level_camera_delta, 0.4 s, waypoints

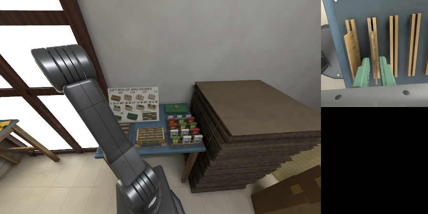R -319 643 440, 0 100 0, -7 0 100, 17. Base. Camera 1530, 0 63 77, 100 0 0

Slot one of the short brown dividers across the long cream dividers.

R501500500500500500483
